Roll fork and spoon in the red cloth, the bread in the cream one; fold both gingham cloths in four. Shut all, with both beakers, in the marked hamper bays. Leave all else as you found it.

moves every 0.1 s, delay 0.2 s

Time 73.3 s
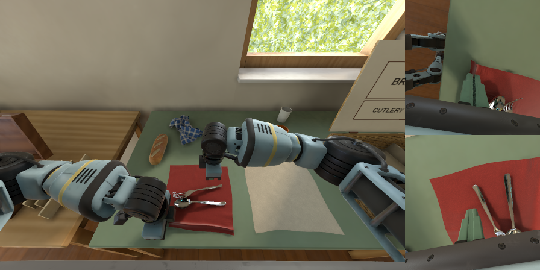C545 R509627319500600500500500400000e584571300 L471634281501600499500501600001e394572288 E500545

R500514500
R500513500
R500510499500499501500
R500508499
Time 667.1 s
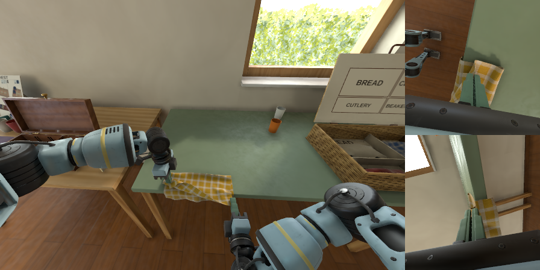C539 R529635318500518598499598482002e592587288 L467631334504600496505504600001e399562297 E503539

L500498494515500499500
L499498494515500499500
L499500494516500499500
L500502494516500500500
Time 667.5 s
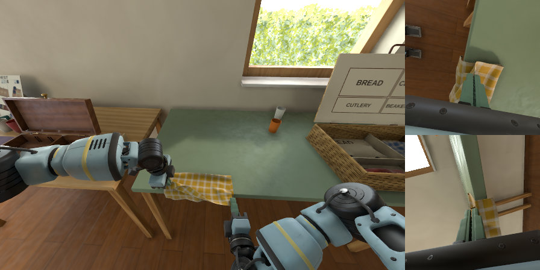C539 R529635318500518598499598482002e592587288 L466630331506598519505481598001e392562293 E503539

L500502495515500500500e494505495
L500502495515501499500e495506495
L500502495515501499500
L499503494515500500500
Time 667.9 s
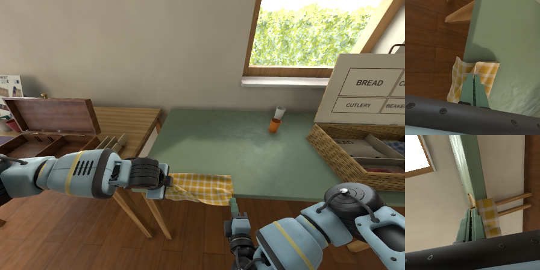C539 R529635318500518598499598482002e592587288 L466630329507591541504459591001e389564290 E503539

L500503495516500500500
L500504496515500499500
L500504497513500499500
L500503498510500500500
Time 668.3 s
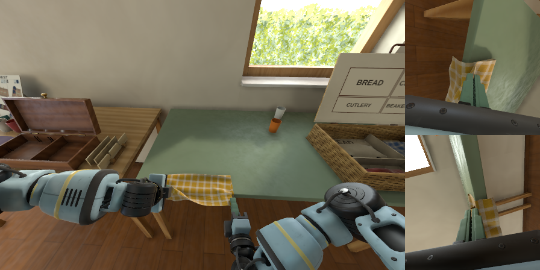C539 R529635318500518598499598482002e592587288 L466631327508579560504439579001e387569288 E503539

hold
L501500500502500500500
hold
hold
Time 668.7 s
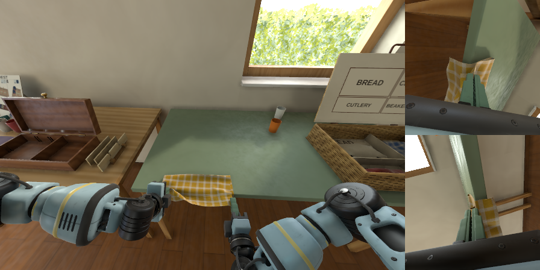C539 R529635318500518598499598482002e592587288 L466633326508570571503429570001e387574286 E503539

hold
hold
R500500500500500500514
hold
hold
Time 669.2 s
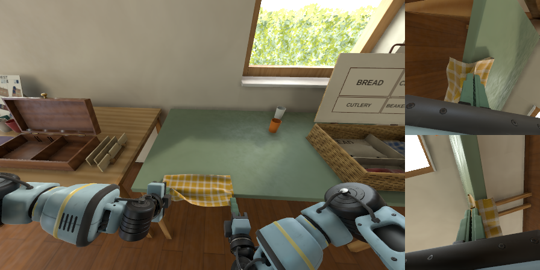C539 R529635318500518598499598482002e592587288 L466632326508570571503428570001e387574286 E503539

hold
R500500500500500500506
R500499497
R500498492500500500504e505507494
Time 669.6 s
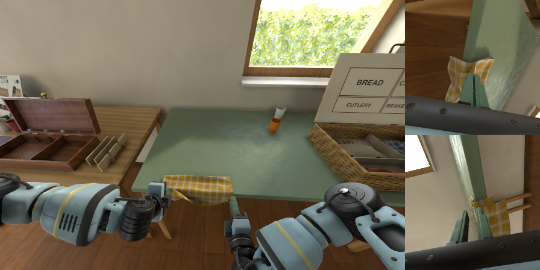C539 R529635318500518598499598482021e592587288 L466632326508570571503428570001e387574286 E503539

R501498487e508512490
R501497485500500500514e508514488
R499495486497501499500e508513488
R497493489493502499540e507512489
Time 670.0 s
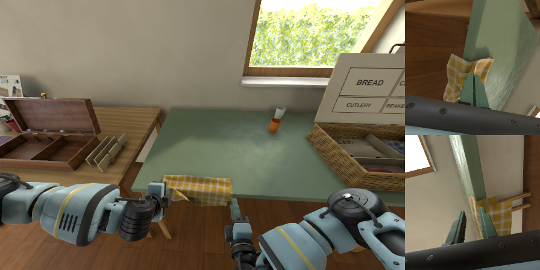C539 R529634314500518598499598482026e593589286 L466632326508570571503428570001e387574286 E503539

R495491494490501496540e507506492
R494490498488498493540e507500496
R493490502487496492532e505492502
R494491505487494491500
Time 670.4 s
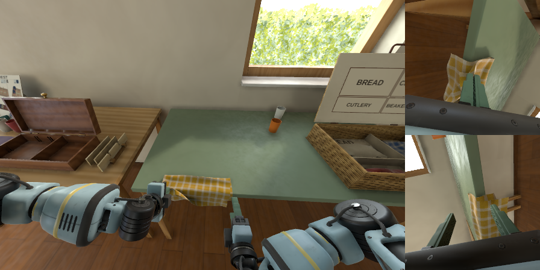C539 R528631310503529596503596471075e597594282 L466632326508570571503428570001e387574286 E503539

R493490507487493490500
R493491506487493490500
R493492506488493490500
R494491506488493490500
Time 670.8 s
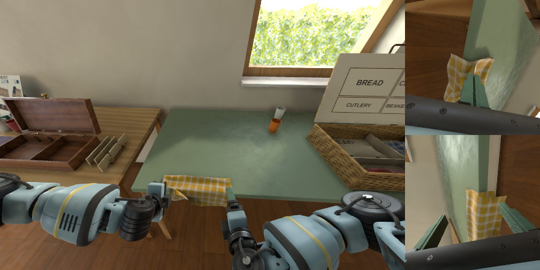C539 R525627312500547588520587454100e598588284 L466633326508570571503428570001e387574286 E503539

R494491505487493490500
R494491505487493490500
R495491505487493490500
R495491506487493490500
